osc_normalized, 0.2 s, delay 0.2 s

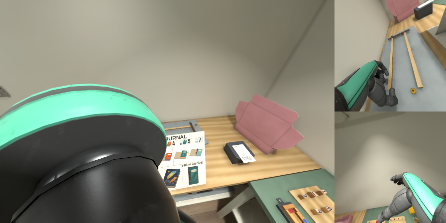R 380 -426 721, 67 43 -60, 67 -71 24, 96, tips 15 -12 123, 21 106 124, 4 106 125, -13 107 122, -28 104 102. L 222 644 53, 7 -14 -99, -100 2 -7, 23, tips 16 -21 106, 16 -75 108, 7 -44 74, -10 -40 66, -21 -39 59. Base. Head 58 38. Camera 48 73 694, 42 67 -62, 85 -53 0

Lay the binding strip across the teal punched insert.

[0.000, 0.000, 0.000, 0.000, 0.000, 0.000, -1.00, 0.000, 0.000, 0.000, 0.000, 0.000, 0.000, 0.000, 0.000, 0.000, 0.000, 0.000, 0.000, 0.000, 0.000, 0.000, 0.063, -0.004, -0.033, 0.000, 0.000, 0.000, 0.59, 0.003, -0.016, 0.003, 0.007, 0.016, -0.003, 0.000, 0.000, 0.000, 0.000, 0.000, 0.000, 0.000, 0.000, 0.000, 0.000, 0.000, 0.000, 0.000, 0.000]
